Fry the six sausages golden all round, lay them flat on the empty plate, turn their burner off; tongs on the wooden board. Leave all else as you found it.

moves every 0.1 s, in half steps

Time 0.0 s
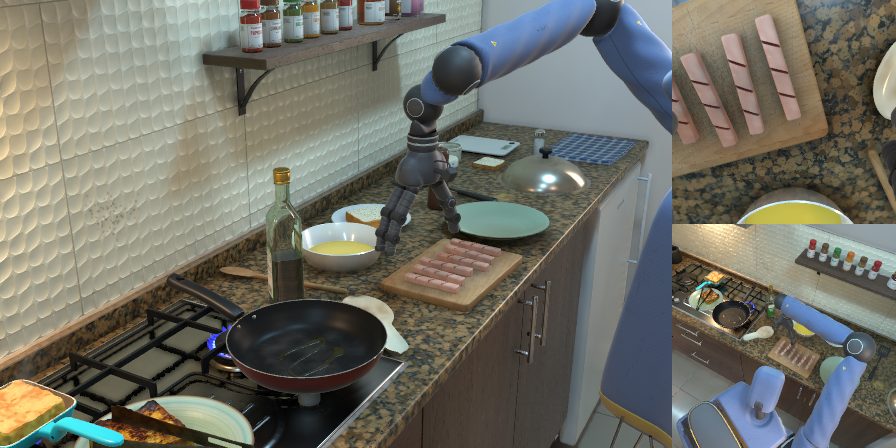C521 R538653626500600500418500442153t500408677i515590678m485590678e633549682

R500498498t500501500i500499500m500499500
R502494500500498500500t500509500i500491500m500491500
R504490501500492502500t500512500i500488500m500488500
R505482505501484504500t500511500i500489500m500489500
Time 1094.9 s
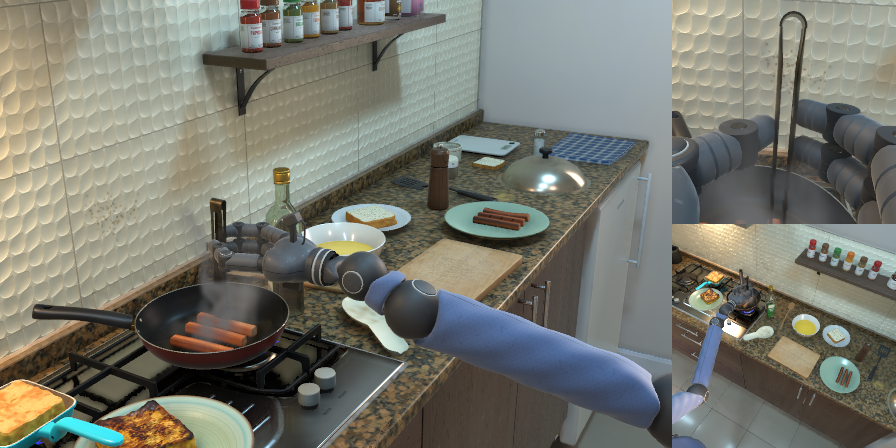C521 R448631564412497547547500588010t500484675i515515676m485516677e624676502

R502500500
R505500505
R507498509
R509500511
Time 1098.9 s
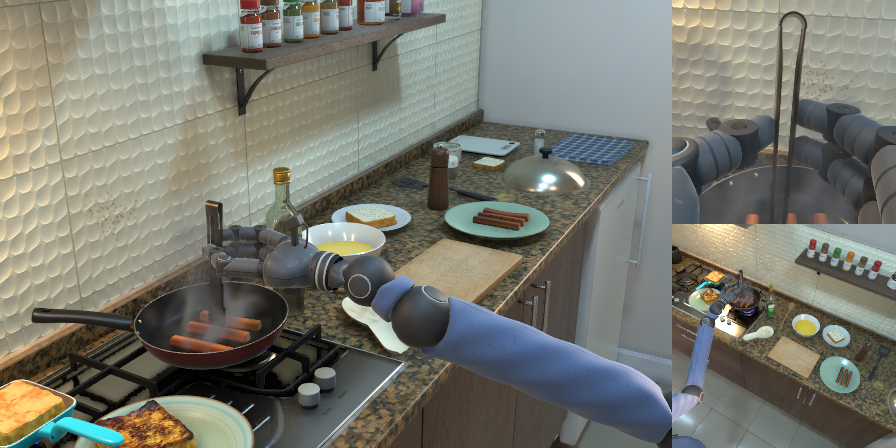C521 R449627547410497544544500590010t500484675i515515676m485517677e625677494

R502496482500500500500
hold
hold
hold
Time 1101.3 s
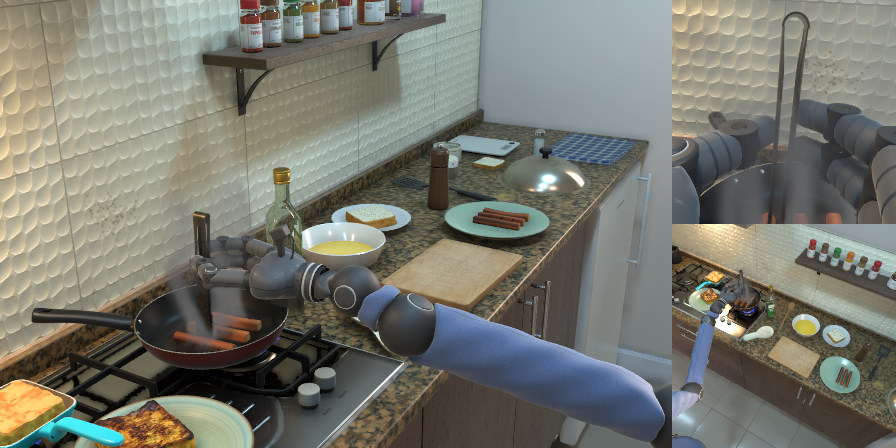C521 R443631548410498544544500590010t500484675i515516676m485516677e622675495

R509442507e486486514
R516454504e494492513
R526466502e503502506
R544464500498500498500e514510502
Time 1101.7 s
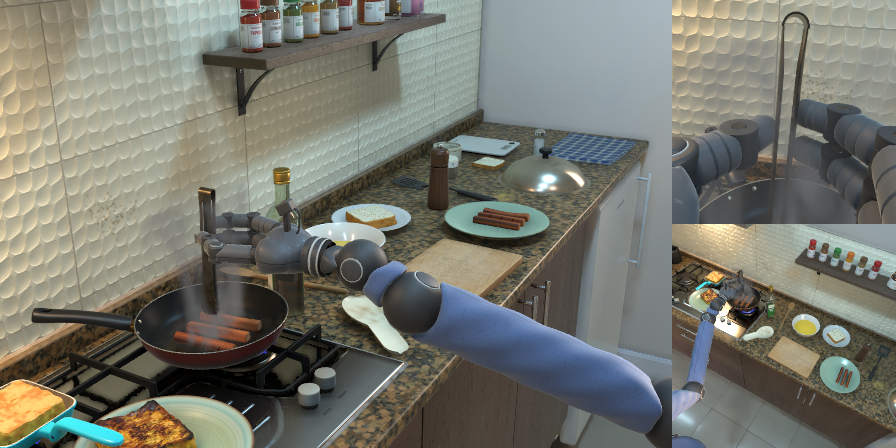C521 R447621550410498544544500590010t500484675i515516676m485516677e622675496

R563450501498502498500e520514503
R574440502498502498500
R578436503
R580438503500500498500
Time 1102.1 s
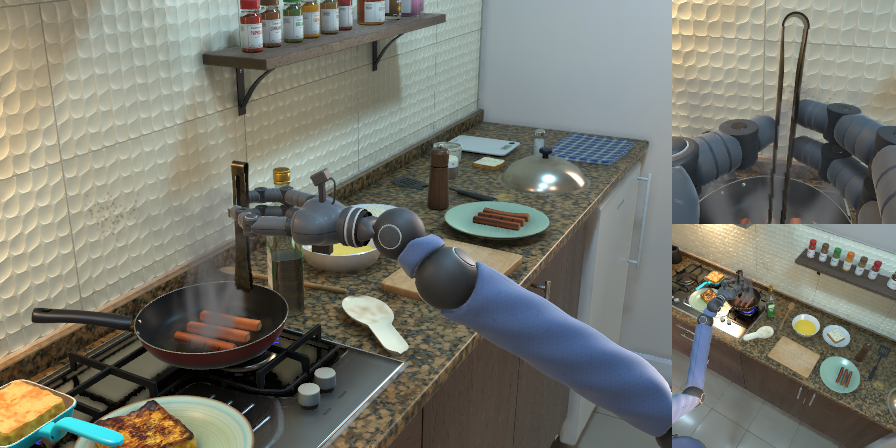C521 R462610551410500545545500590010t500484675i515516676m485516677e627678496

R578438503499502496500
R580436503499502496500e511506508
R581436501e511504512
R576442503498502498500e507502511
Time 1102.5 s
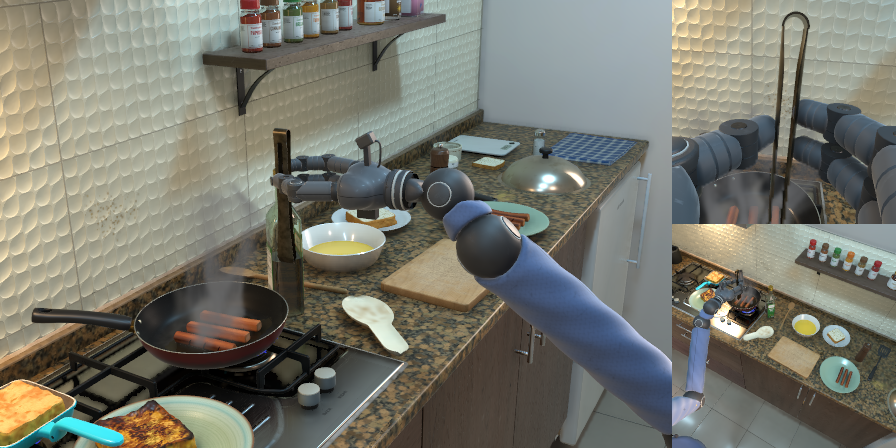C521 R479597552411503545545500589010t500484675i515516676m485516677e631681497

R568444501498502498500
R549458499
R531474498500500498500
R514486498
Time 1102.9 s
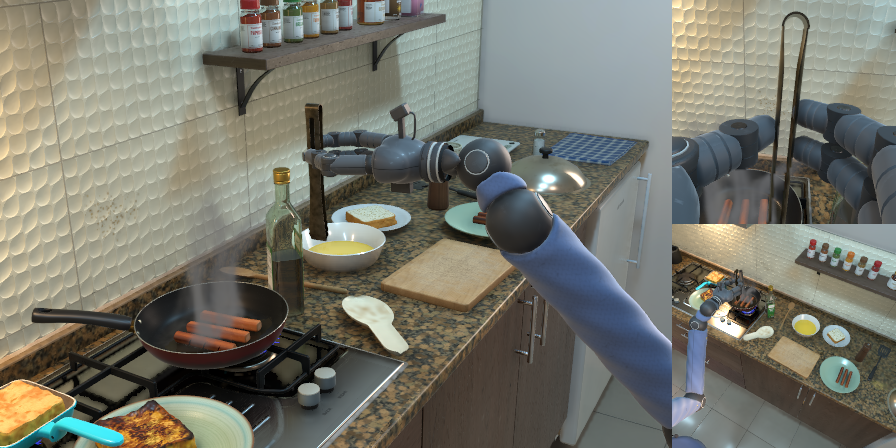C521 R491589553411505545545500589010t500484675i515516676m485516677e631681498

hold
hold
hold
hold
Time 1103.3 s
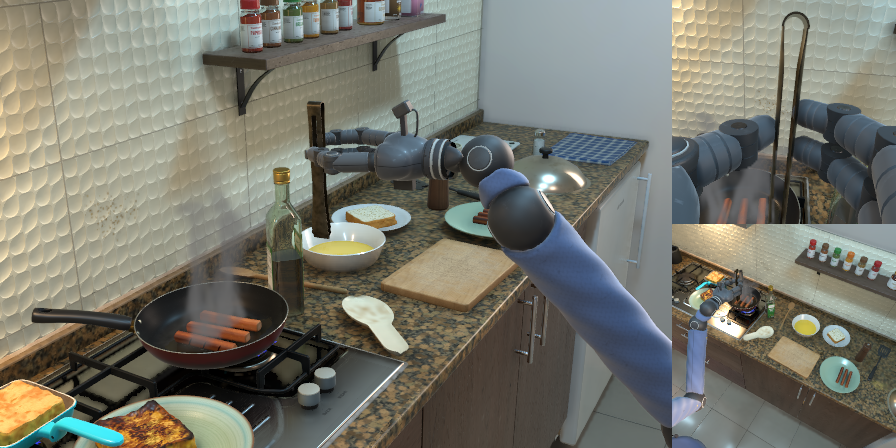C521 R491589553411505545545500589010t500484675i515516676m485516677e631680498

hold
hold
hold
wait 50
R494504499
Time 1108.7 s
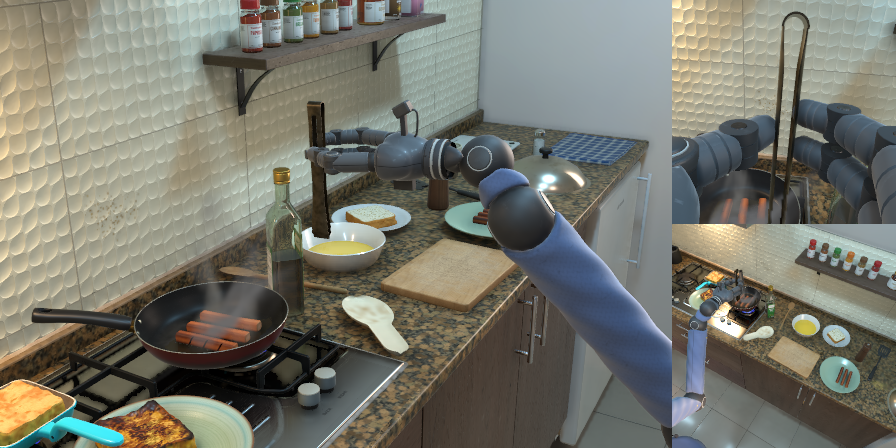C521 R491589553411505545545500589010t500484675i515516676m485516677e631680498

R481516503
R462532509502500502500
R448548513501498504500
R442556514501498504500e509504511
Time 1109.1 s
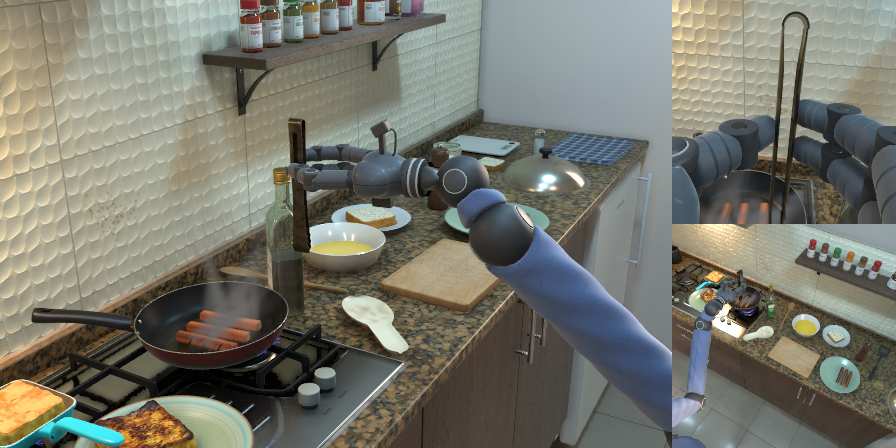C521 R482597556411503545545500589010t500484675i515516676m485516677e632681498

R437560518501498504500e504502517
R435562517503498505500e500498516
R435562517503498505500e496496514
R437560518501498504500e490492515
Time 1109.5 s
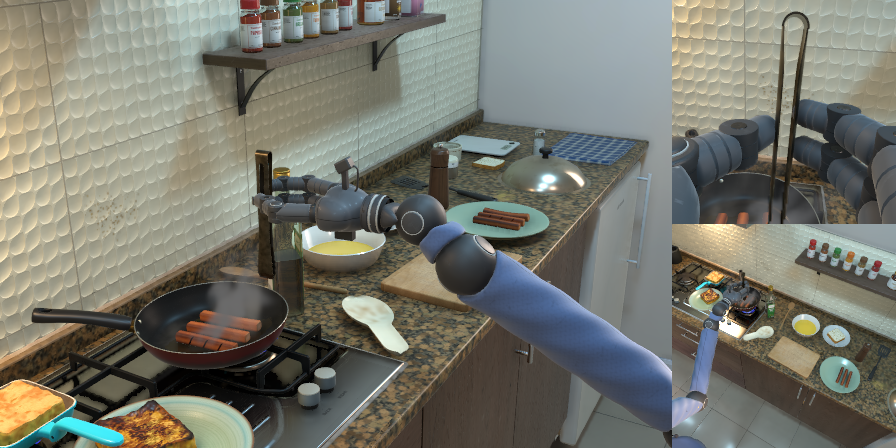C521 R469609560410500544544500590010t500484675i515516676m485516677e632681501

R437560518501498504500
R439560518501498504500
R443558516502498502500
R458546512502498502500
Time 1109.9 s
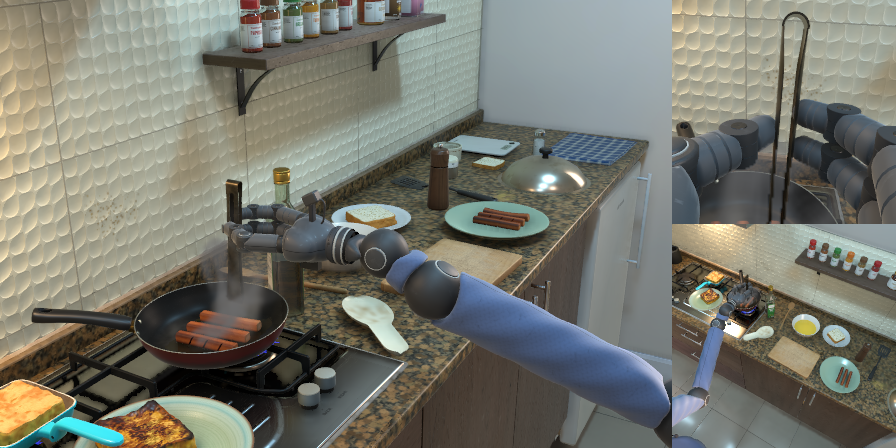C521 R454624565410497543543500590010t500484675i515516676m485516677e628678503

R475536509
R490530503
R498522498
R500514498
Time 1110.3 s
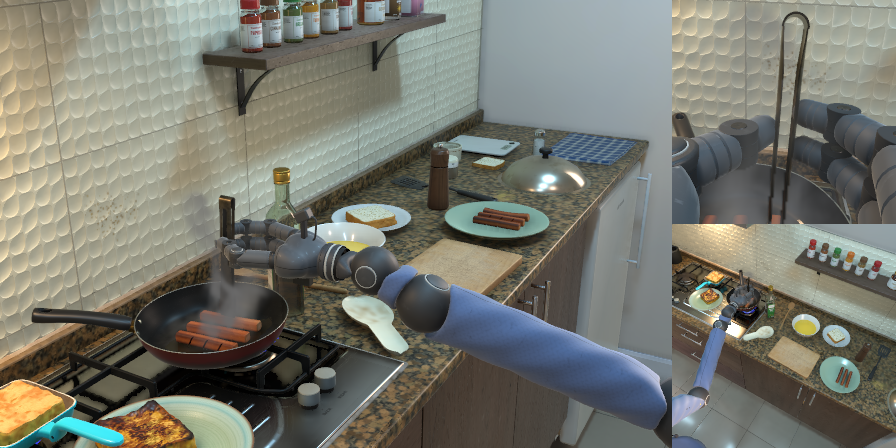C521 R451631566410497543543500590010t500484675i515516676m485516677e628678503

R500508498
hold
R502500500
R505500505
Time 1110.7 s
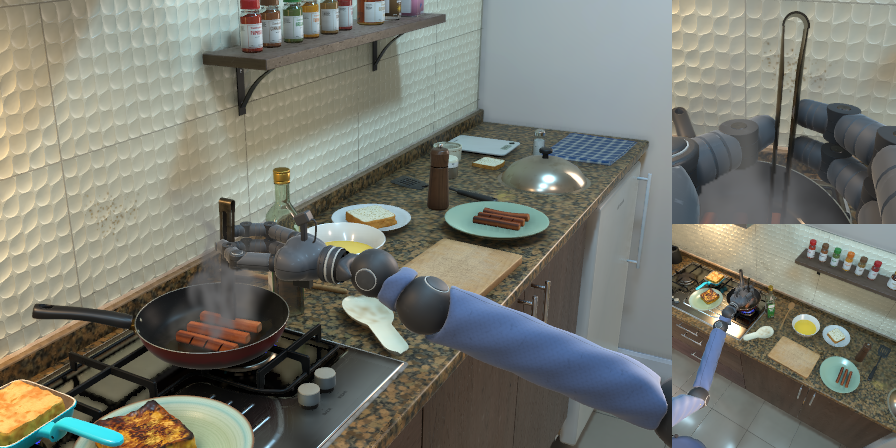C521 R451632566410497543543500590010t500484675i515516676m485516677e628678503

R507498509
R507500511
R509504511e506500517
R509504511
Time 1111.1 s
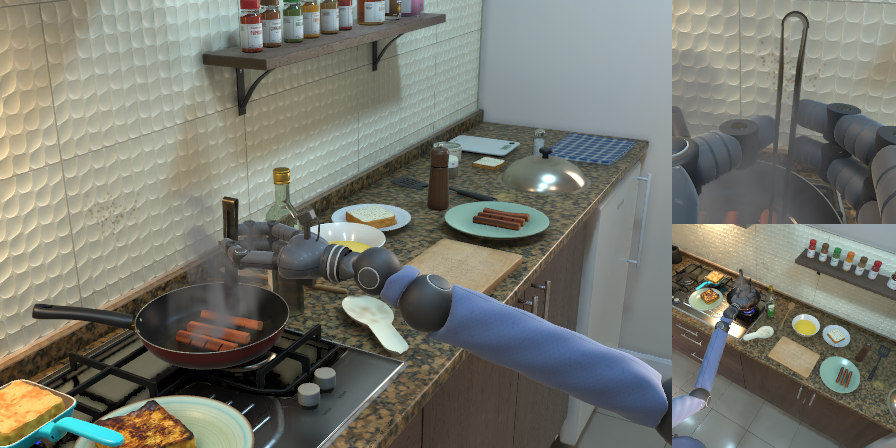C521 R453632569410497543543500590010t500484675i515515676m485517677e629679505

R508502513
R507484509
R506468501
R505464480500498500500
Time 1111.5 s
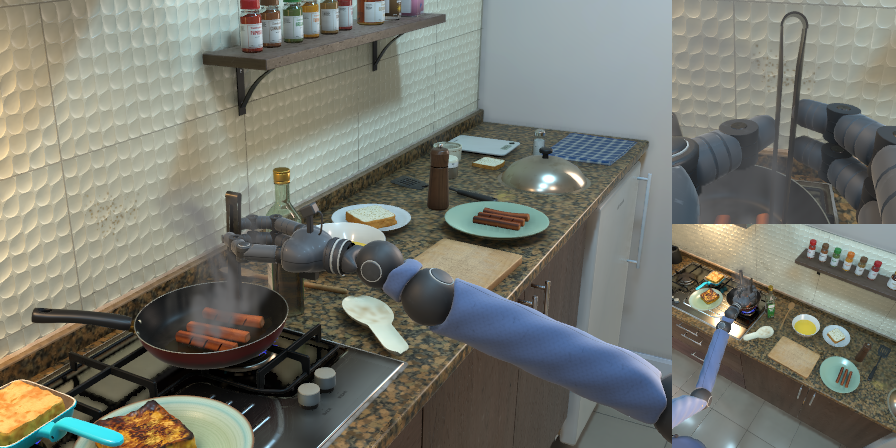C521 R454629570410497543543500590010t500484675i515515676m485516677e629678507

R505472460500496500500
R506484442
R507492436500498500500
R504492456
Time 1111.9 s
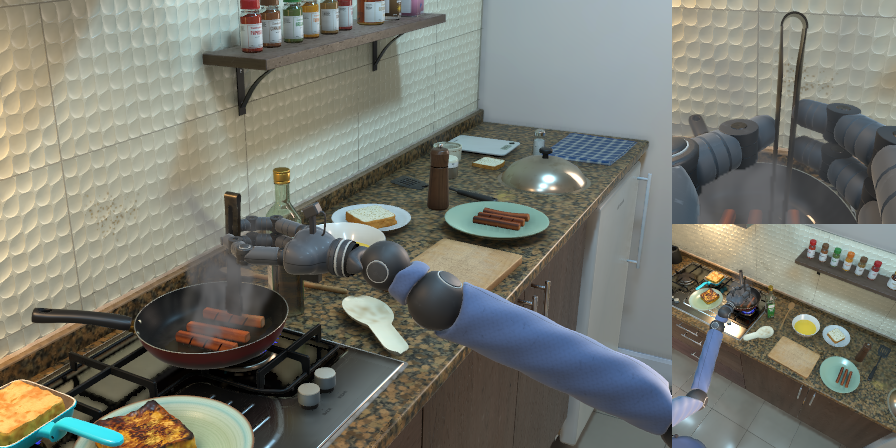C521 R455627559409497540541500591010t500484675i515515676m485516677e630680501

hold
R500498498
hold
hold
hold
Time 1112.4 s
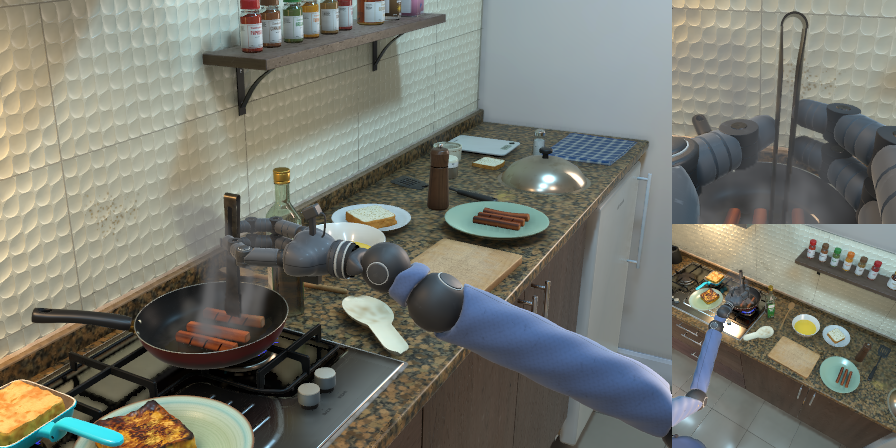C521 R455627559409497541541500591010t500484675i515515676m485516677e630680500

R491498491e493494509
R480500487e485490508
R470502484500498500500e478486501
R468504481
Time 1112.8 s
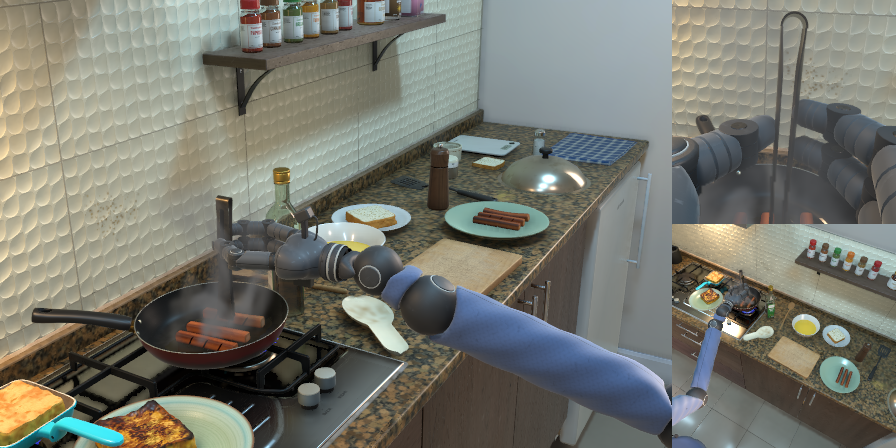C521 R451628557408497540540500592010t500484675i515515676m485516677e628678501

R482512485
R497518492
R503516496
R502508498
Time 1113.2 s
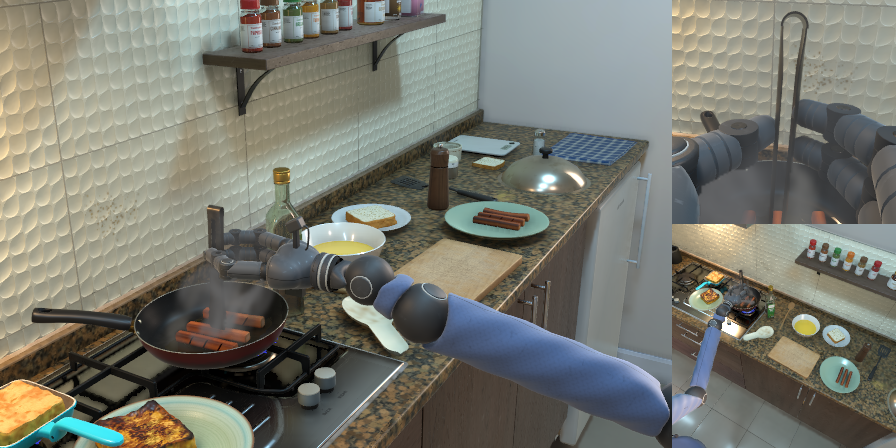C521 R448631555408497540540500592010t500484675i515515676m485516677e627678499

hold
R502500498
R503498505
R505498509
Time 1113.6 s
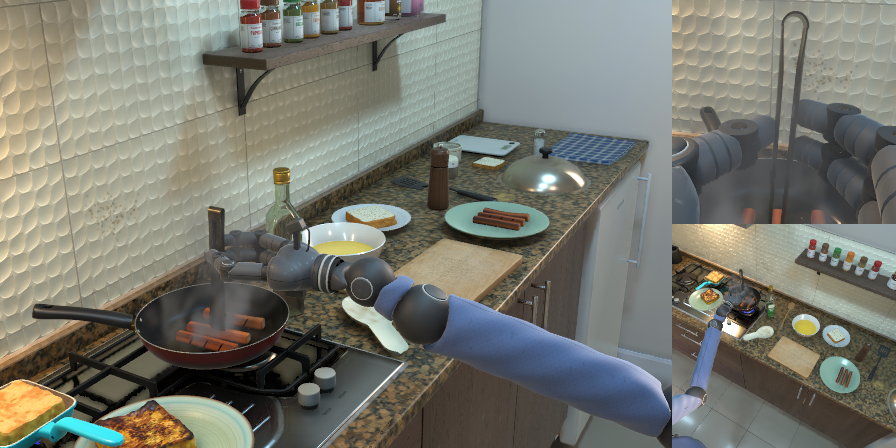C521 R448632556408497540540500592010t500484675i515515676m485516677e627678500

R507500511
R509504511
R508504513
R508502513t500519491i500482492
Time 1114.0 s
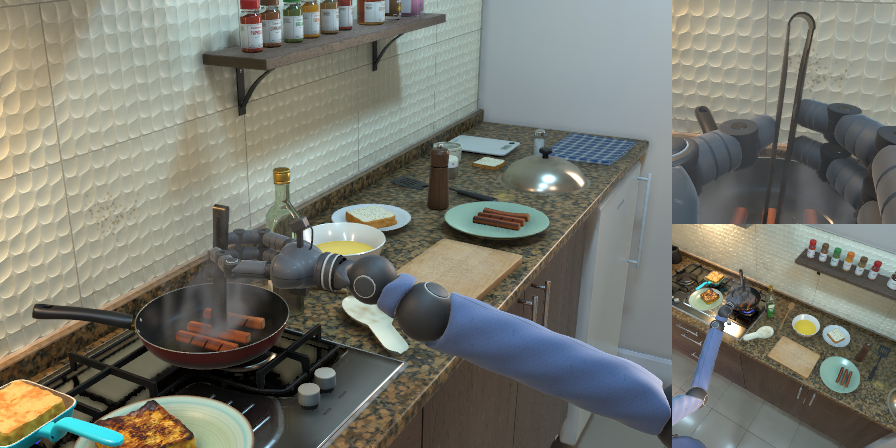C521 R449632559408497540540501592010t500484675i515516676m485515676e628678501

R507490511
R505476505
R504470484502504498500
R505470460502506500500
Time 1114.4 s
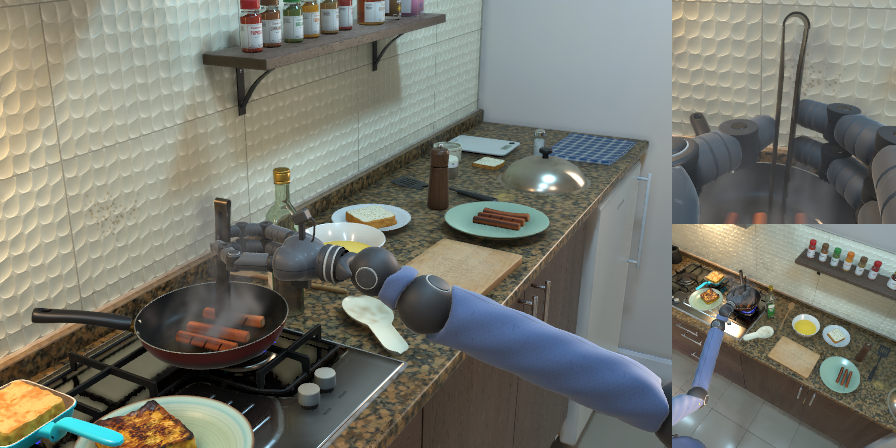C521 R450629559409498540541500591010t500484675i515516676m485516677e627678501

R506478440502508500500e489498464
R505486436502508500500
R502492458
hold
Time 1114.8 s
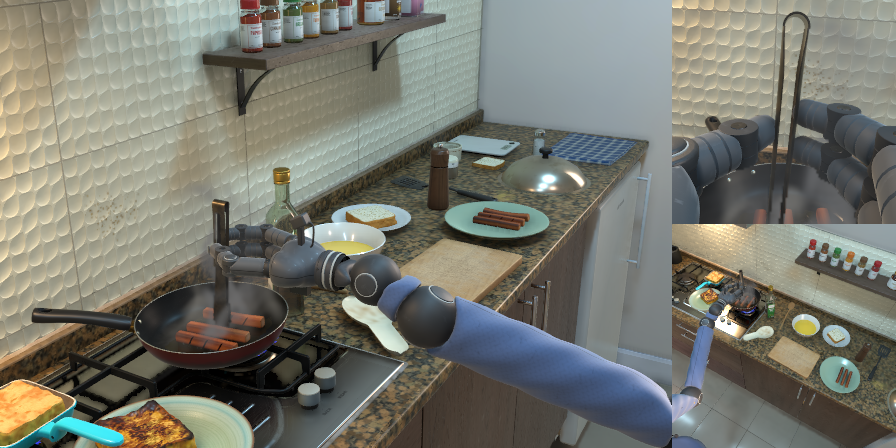C521 R451626549410497544544499590010t500484675i515516676m485516677e627678493

hold
hold
R489498494
R475500492500500500500
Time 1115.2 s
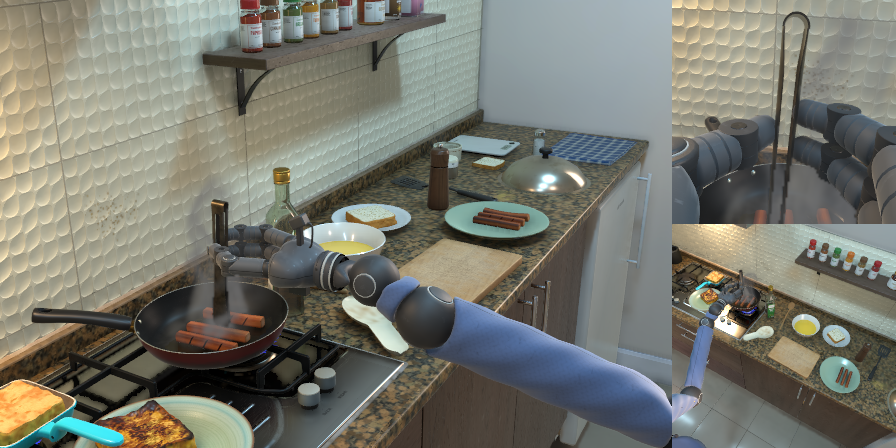C521 R450626549411497545545500589010t500484675i515516676m485516677e626678493

R463504491
R463508491
R475512492
R493516495
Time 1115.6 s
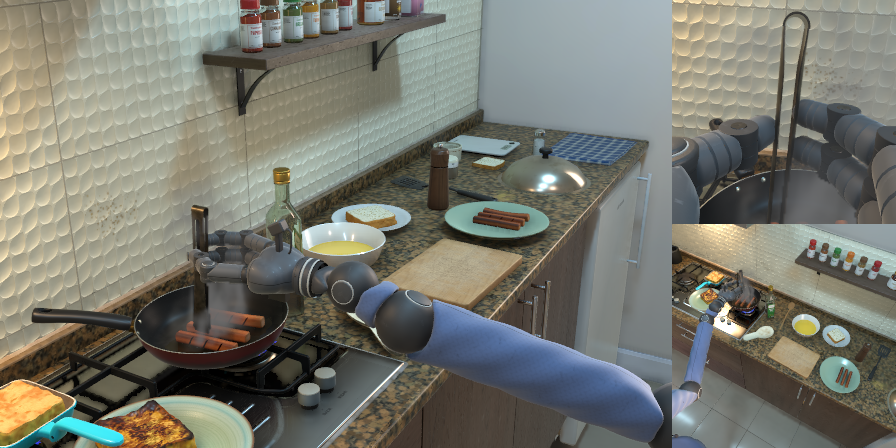C521 R443629548411497545545500589010t500484675i515516676m485516677e621674492

R503516496498500500500
R505508497
R502502498
R502500500
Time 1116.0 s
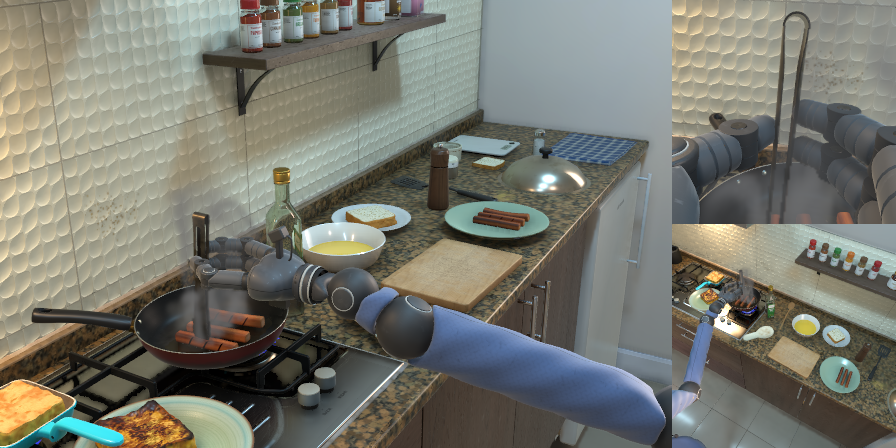C521 R443631548411497545545500589010t500484675i515516676m485516677e621675492

R503500505
R505500507
R509500509
R509504511
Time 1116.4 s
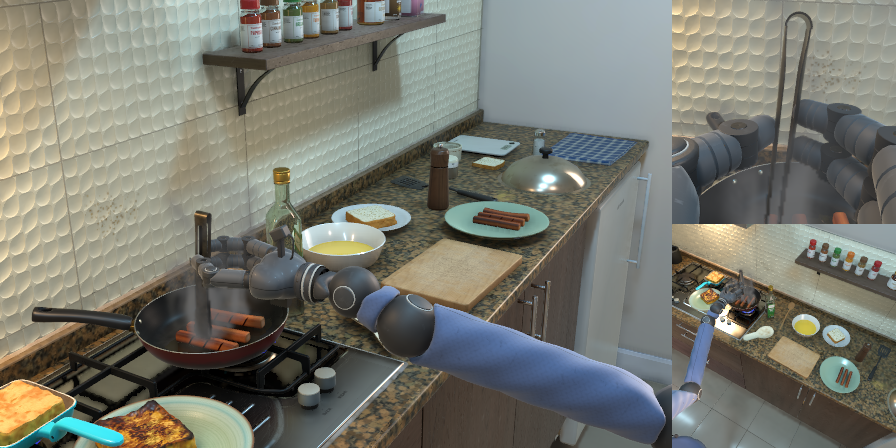C521 R444631549411497545545501589010t500484675i515516676m485516677e622675493

R508504513
R508502513e503502519
R507486509
R507466507
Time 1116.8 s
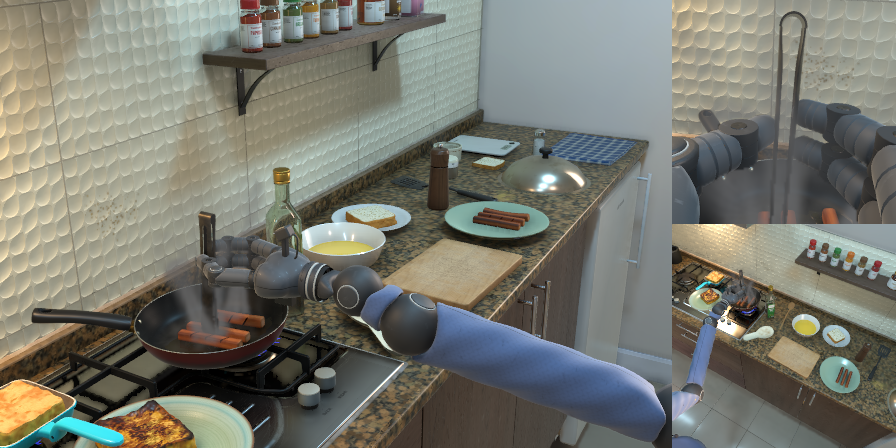C521 R445632552411498545545500589010t500484675i515515676m485516677e623676495

R507448505
R507444507
R503462505
hold
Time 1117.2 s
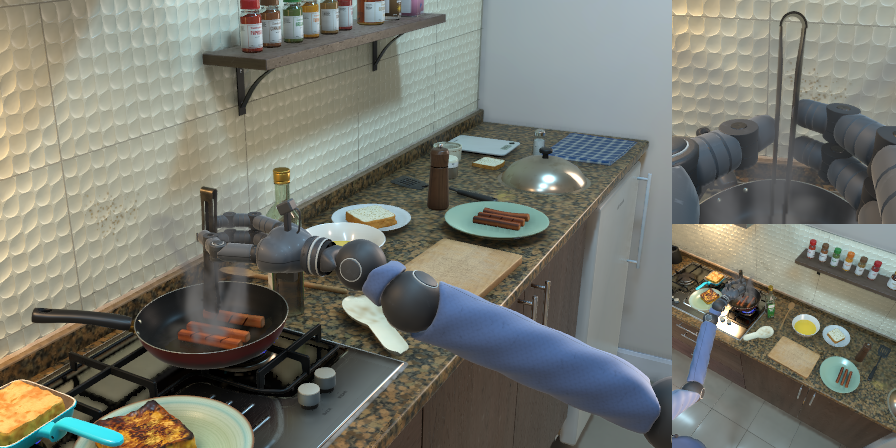C521 R446622554411497545545500589010t500484675i515515676m485516677e621674496

hold
hold
R509496493t500515494i500487495m500487496
R516494488t500505498i500495498m500496498
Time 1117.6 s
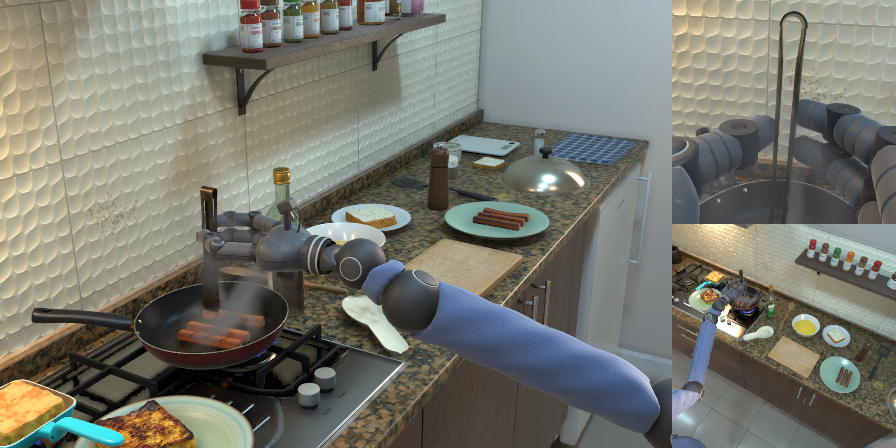C521 R446622554411498545545500589010t500484675i515515676m485516677e621675496

R527492480t500499500i500501500m500501500
R536488473t500498500i500502500m500502500e521514491
R541488467t500498500i500502500m500502500e526516489
R543486466
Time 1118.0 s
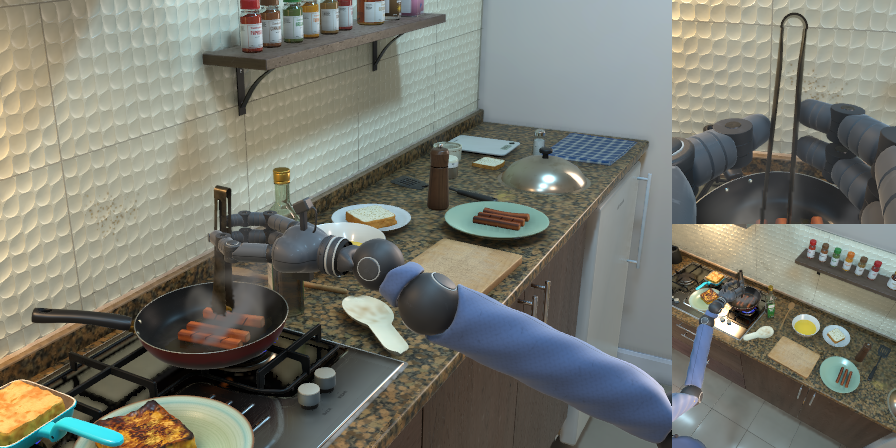C521 R454621549411498545545500589019t500479676i515519676m485521678e626678493

R543488464
R545488466t500504498
R545488466i500498499
R543488466t500505498m500496499
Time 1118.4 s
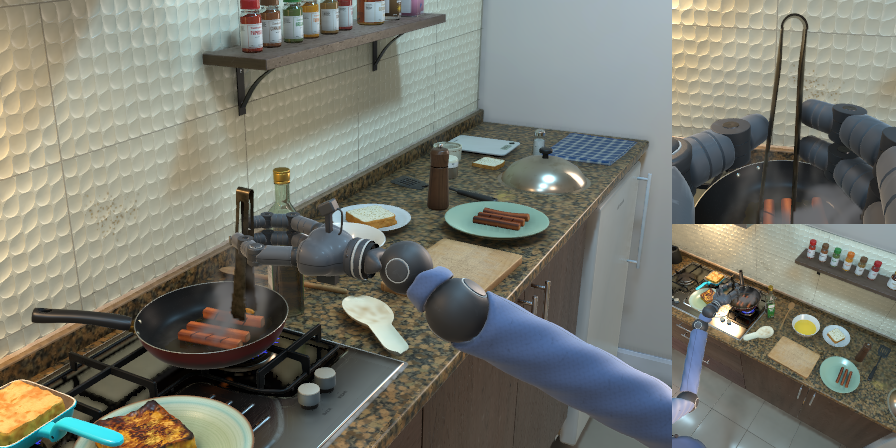C521 R462619543411498545545500589021t500478676i515520677m485522678e633682488

R541488467t500505498i500497498m500496498e524514485
R538490471t500505498m500495498e521512491
R527492480t500506498i500496499e516510504
R516492484t500506498i500497499m500495498e510504517
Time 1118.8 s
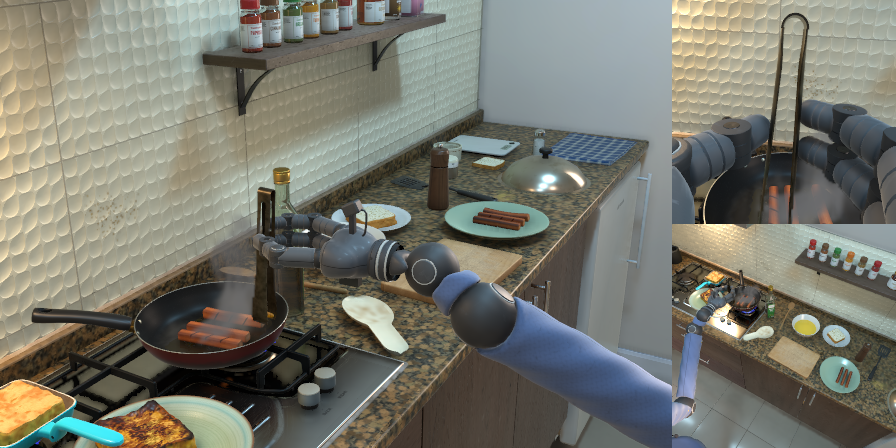C521 R471618537411498545545500589019t500479675i515519676m485521677e638685486

R509496491e504502515
Ri500496499e501500506
R501496496t500505498
hold
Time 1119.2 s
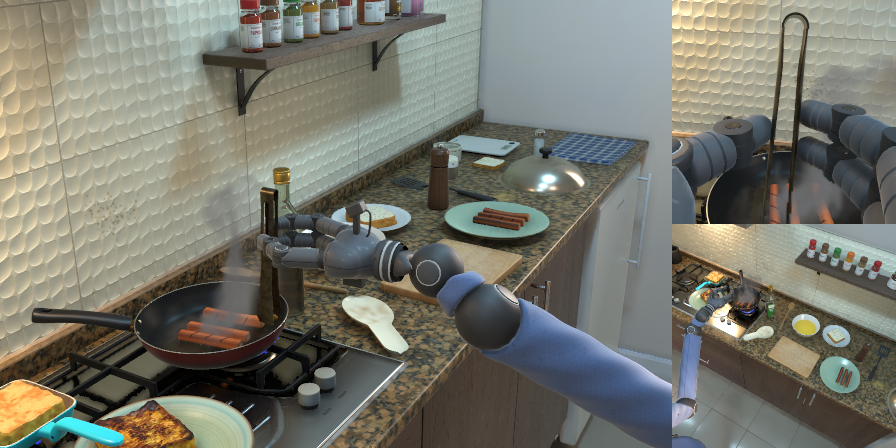C521 R472617536411498545545500589017t500480675i515519676m485520676e639685487

Rt500505498
hold
Rm500495499
hold
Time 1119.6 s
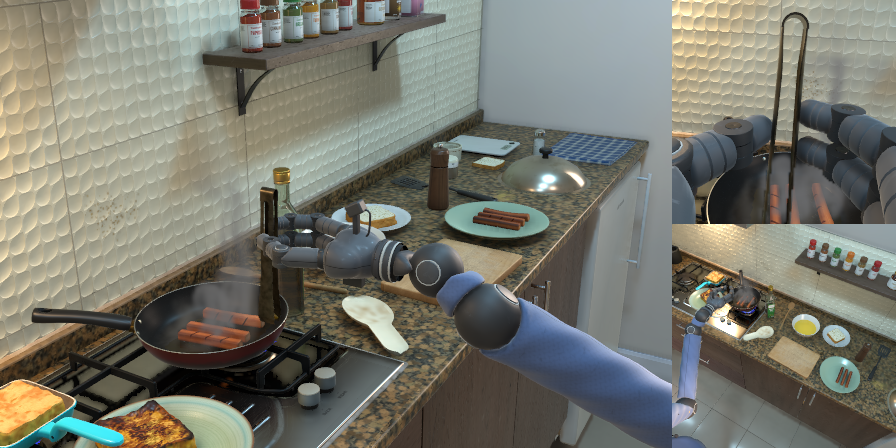C521 R472617536411498545545500589016t500481675i515518676m485520676e639685487

hold
Rm500496500
Rt500505499
hold
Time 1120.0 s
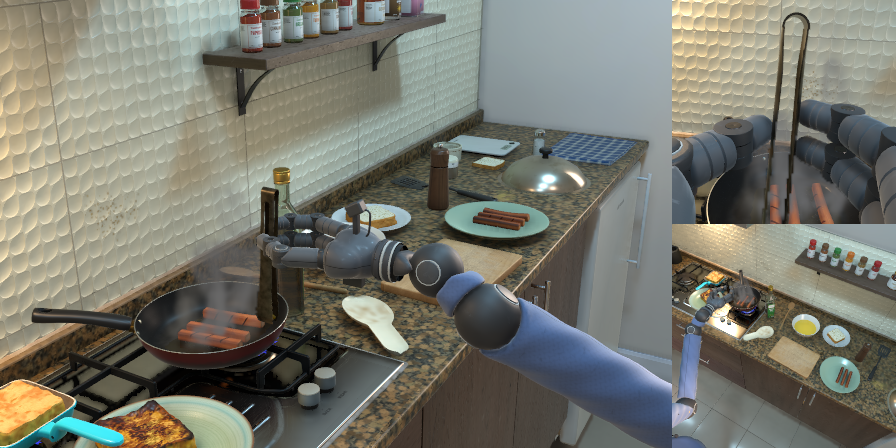C521 R472617536411498545545500589016t500481675i515518676m485519677e639685487

hold
hold
Rm500497498
hold
